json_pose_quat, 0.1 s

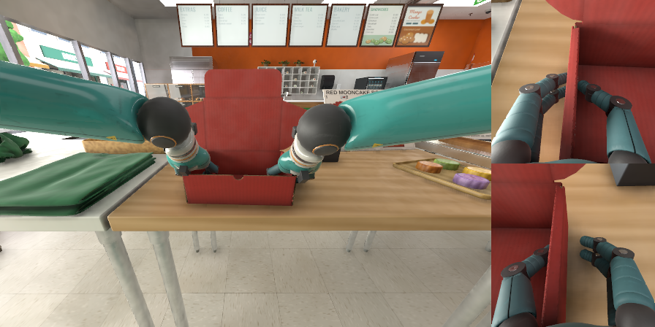R 609 -121 24, 73 -3 -69, 0 -100 5, 35, tips 0 -34 145, 12 18 146, -12 18 146. L 614 128 31, 72 4 -70, -1 -100 -7, 9, tips 0 15 144, 12 -11 147, -12 -11 146. Base. Head 0 22. Camera 198 -1 228, 93 0 -37, 0 -100 0
{"right": {"position": [0.609, -0.121, 0.024], "rotation": [0.024, 0.918, 0.011, 0.395], "gripper": 0.035, "thumb": [0.000, -0.034, 0.145], "index": [0.012, 0.018, 0.146], "middle": [-0.012, 0.018, 0.146]}, "left": {"position": [0.614, 0.128, 0.031], "rotation": [0.031, -0.921, 0.018, -0.389], "gripper": 0.009, "thumb": [0.000, 0.015, 0.144], "index": [0.012, -0.011, 0.147], "middle": [-0.012, -0.011, 0.146]}, "base": [0.000, 0.000, 0.000], "head": [0.000, 0.385]}

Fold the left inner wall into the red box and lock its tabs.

{"right": {"position": [0.611, -0.119, 0.012], "rotation": [0.033, 0.915, 0.009, 0.402], "gripper": 0.043, "thumb": [0.000, -0.037, 0.146], "index": [0.012, 0.022, 0.147], "middle": [-0.012, 0.022, 0.147]}, "left": {"position": [0.616, 0.129, 0.016], "rotation": [0.036, -0.913, 0.016, -0.405], "gripper": 0.016, "thumb": [0.000, 0.019, 0.144], "index": [0.012, -0.015, 0.147], "middle": [-0.012, -0.016, 0.146]}, "head": [0.000, 0.388]}
